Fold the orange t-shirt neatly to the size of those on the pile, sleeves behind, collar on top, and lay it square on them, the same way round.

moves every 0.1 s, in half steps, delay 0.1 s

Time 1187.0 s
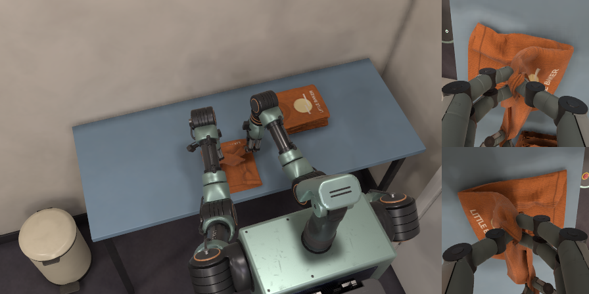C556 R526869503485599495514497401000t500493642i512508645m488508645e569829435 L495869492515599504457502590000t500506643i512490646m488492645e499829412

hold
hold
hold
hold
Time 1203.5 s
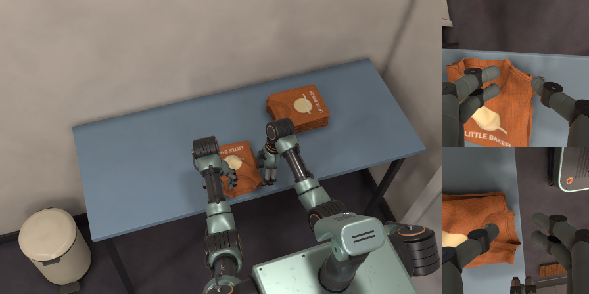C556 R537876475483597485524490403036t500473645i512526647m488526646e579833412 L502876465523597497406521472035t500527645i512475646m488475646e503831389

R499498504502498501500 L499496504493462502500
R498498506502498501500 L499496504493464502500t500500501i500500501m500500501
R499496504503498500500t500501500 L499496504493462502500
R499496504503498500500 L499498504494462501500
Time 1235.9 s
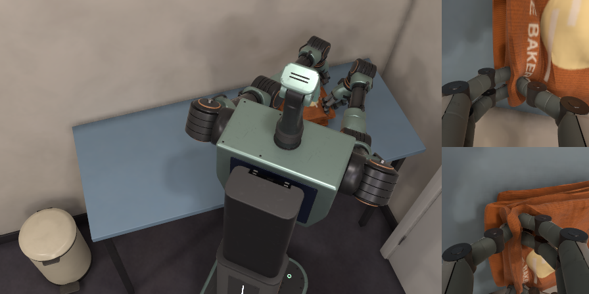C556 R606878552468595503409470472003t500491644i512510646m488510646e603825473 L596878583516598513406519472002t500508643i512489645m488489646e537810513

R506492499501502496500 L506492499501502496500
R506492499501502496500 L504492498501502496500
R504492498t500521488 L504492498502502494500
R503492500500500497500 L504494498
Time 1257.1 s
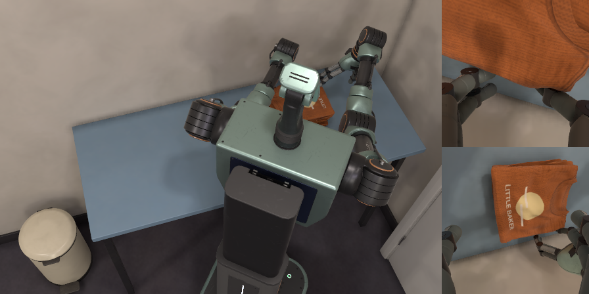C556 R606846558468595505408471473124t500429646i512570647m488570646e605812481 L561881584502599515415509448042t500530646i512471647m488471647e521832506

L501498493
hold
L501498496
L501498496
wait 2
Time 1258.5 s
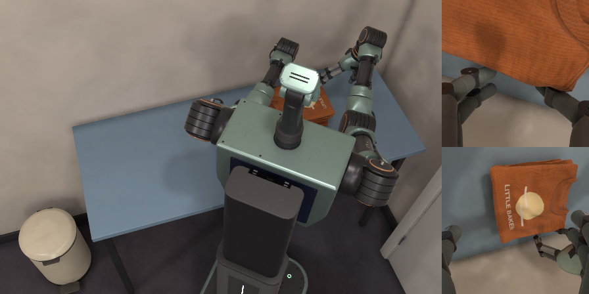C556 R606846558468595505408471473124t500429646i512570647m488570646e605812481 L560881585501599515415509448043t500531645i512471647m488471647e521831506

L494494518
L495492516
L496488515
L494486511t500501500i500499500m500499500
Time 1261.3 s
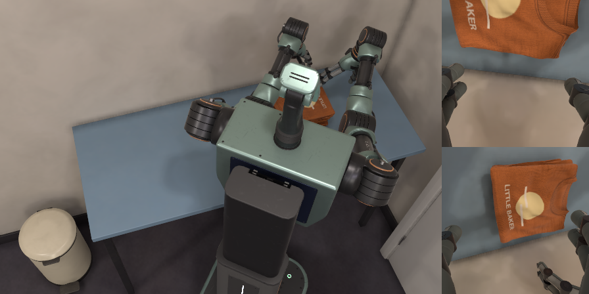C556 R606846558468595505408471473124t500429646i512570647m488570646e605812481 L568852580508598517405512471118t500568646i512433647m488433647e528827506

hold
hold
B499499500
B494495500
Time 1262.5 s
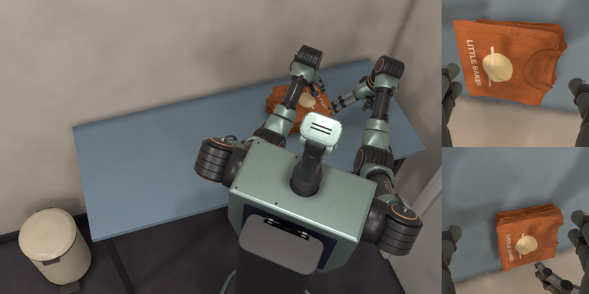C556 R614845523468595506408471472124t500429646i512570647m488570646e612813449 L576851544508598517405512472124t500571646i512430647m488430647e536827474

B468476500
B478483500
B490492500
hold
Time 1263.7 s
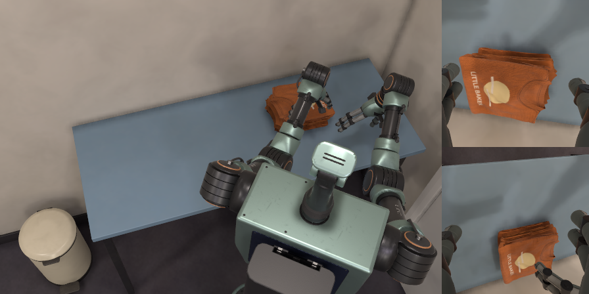C556 R618846508468595505408471472124t500429646i512570647m488570646e616813431 L580851530508598517405512471124t500571646i512430647m488430647e540827456

hold
hold
hold
hold
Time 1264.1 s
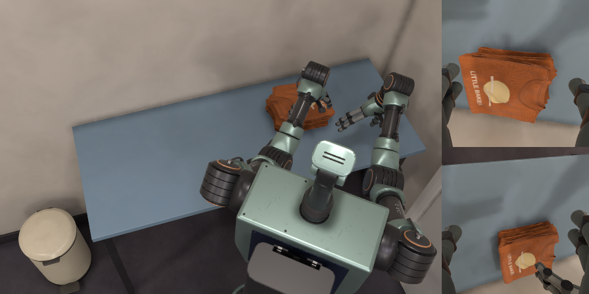C556 R618846509469595505408471472124t500429646i512570647m488570646e617813431 L580851530508598517405512471124t500571646i512430647m488430647e540827456

hold
hold
hold
hold
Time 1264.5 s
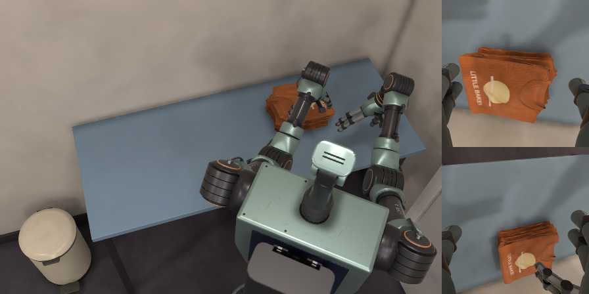C556 R618846509468595505408471472124t500429646i512570647m488570646e617813431 L580852530508598517405512471124t500571646i512430647m488430647e540827456

hold
hold
hold
hold
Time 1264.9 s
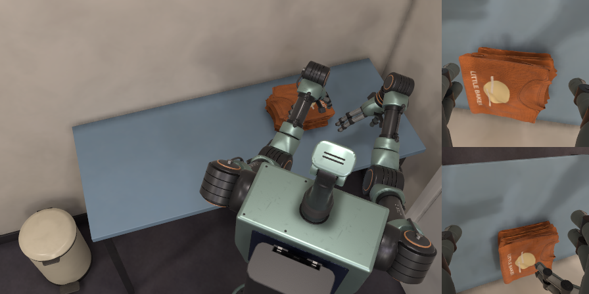C556 R618846509468595505408471472124t500429646i512570647m488570646e617813431 L580851530508598517405512471124t500571646i512430647m488430647e540827456

done
